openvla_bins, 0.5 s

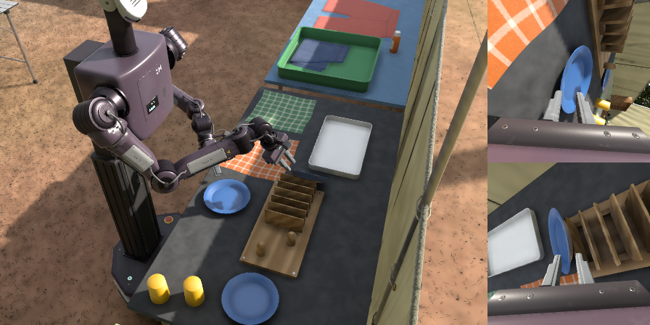R 168 6 1603, 54 58 61, -51 80 -31, 24. L -104 38 1726, 33 92 -20, 18 -26 -95, 24. Base. Camera 1267, -2 -72 -69

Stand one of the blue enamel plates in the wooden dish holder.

133 132 131 128 128 128 56 128 128 128 128 128 128 55 128 128 128
